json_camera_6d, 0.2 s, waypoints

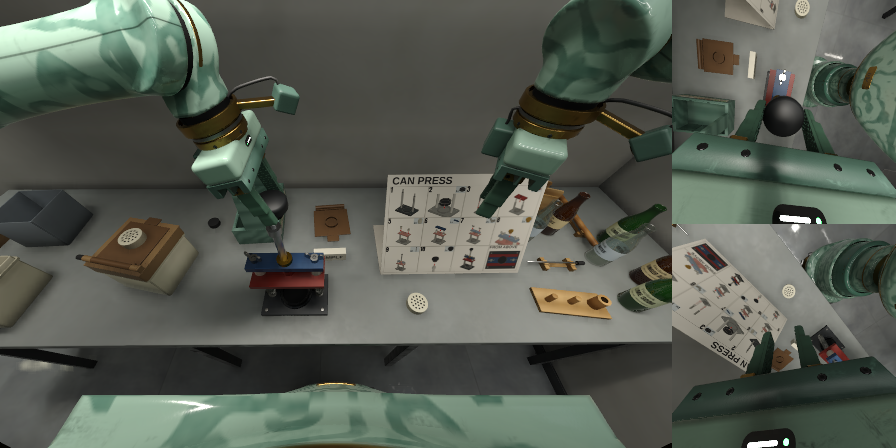R 233 -35 352, 1 63 78, -51 67 -54, 30. L -101 -32 361, 26 60 75, -1 78 -62, 50. Base. Head 0 52. Camera 1429, 0 -62 -78
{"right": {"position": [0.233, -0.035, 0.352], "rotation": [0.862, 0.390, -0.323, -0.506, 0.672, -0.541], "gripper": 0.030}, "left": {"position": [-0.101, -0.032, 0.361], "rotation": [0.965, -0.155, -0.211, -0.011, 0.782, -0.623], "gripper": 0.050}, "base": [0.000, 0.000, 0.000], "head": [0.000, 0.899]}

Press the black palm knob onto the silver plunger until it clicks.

{"right": {"position": [0.234, -0.035, 0.352], "rotation": [0.862, 0.390, -0.323, -0.506, 0.672, -0.540], "gripper": 0.030}, "left": {"position": [-0.101, -0.031, 0.362], "rotation": [0.965, -0.154, -0.212, -0.012, 0.783, -0.622], "gripper": 0.040}, "base": [0.000, 0.000, 0.000], "head": [0.001, 0.900]}
